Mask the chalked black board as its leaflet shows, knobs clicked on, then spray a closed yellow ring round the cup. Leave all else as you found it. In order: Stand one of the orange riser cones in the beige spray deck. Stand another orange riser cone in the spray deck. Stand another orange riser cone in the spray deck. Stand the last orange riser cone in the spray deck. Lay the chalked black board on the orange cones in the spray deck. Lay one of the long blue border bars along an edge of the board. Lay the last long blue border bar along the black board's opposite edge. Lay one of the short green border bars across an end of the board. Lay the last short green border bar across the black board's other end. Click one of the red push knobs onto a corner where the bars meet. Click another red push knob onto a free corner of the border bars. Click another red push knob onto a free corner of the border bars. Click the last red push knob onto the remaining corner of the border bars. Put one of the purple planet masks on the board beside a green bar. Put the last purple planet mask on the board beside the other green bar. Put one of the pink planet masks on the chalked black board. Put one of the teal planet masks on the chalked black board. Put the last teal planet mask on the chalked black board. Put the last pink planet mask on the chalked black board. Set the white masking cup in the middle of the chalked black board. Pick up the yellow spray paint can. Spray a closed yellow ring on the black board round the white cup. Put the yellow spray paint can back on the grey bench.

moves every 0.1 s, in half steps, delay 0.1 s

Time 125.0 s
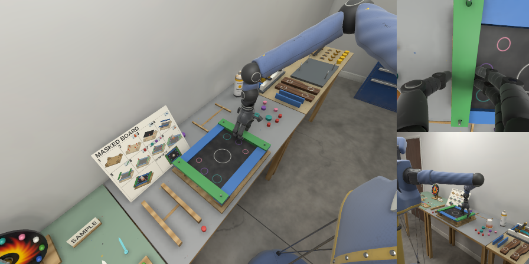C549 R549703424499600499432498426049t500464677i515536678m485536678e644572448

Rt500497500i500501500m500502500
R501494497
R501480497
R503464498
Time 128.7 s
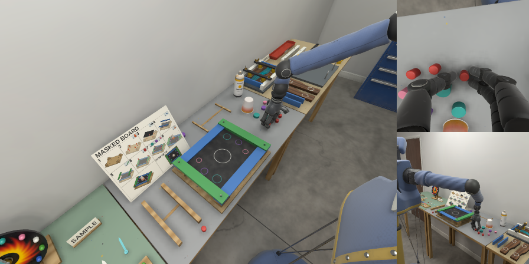C549 R597720456499600500420499440023t500477676i515522678m485523678e687577437

Rt500504500i500495500m500495500
Rt500504500i500495500m500495500
Rt500504500i500495500m500495500
Rt500504500i500495500m500495500
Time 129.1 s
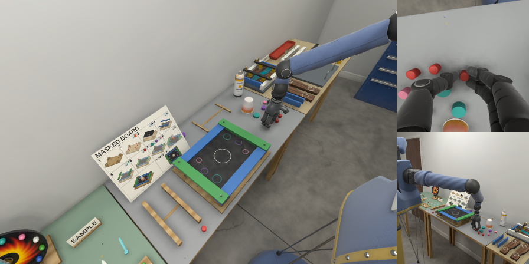C549 R597720456499600500420499440014t500481676i515517678m485518678e687577437

Rt500499500i500495500m500499500
Rt500504498i500497498m500496498
Rt500510496i500494497m500492497
Rt500513495i500493496m500491496
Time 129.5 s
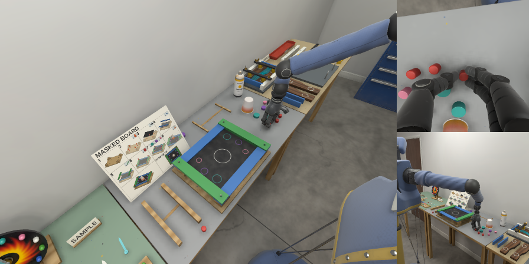C549 R597720456499600500420499440011t500481677i515513679m485515678e687577437

R501494497
R498476497i500492497m500491497
R493456497t500511496
R478436495i500491497
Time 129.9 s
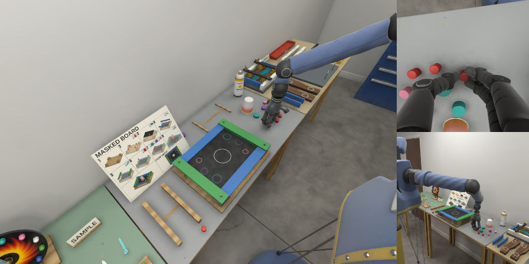C549 R597718456499600500420499440008t500483676i515513678m485514678e688577436

R458424493t500512495m500490496
R441418491500500500500i500490496
R428420490
R417428487t500512495
